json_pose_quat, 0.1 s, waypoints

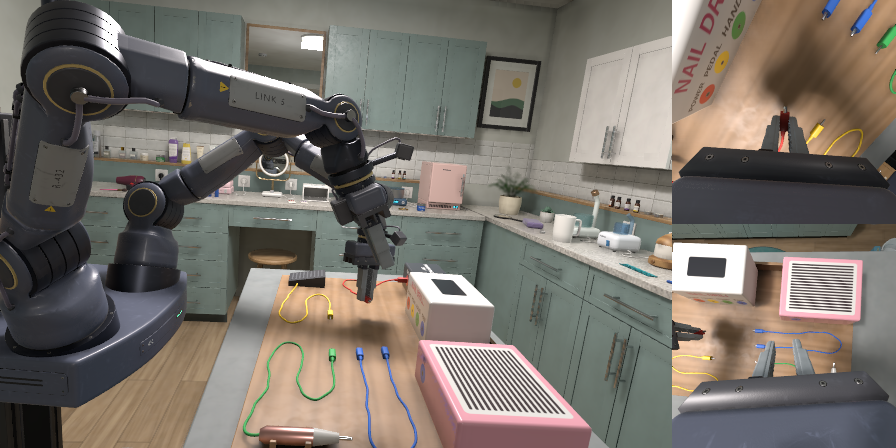R 585 -162 1078, 43 9 -90, 20 -98 0, 24. L 587 105 914, -3 -12 -99, -86 -50 9, 12. Base. Camera 507 -807 1249, 0 98 -19, 100 1 8
{"right": {"position": [0.585, -0.162, 1.078], "rotation": [0.024, -0.969, -0.099, -0.225], "gripper": 0.024}, "left": {"position": [0.587, 0.105, 0.914], "rotation": [0.061, 0.867, -0.494, 0.018], "gripper": 0.012}, "base": [0.000, 0.000, 0.000]}

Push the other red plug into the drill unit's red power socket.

{"right": {"position": [0.646, -0.109, 1.056], "rotation": [0.039, -0.947, -0.126, -0.293]}, "left": {"position": [0.609, 0.122, 0.920], "rotation": [0.101, 0.964, -0.245, 0.024], "gripper": 0.000}}
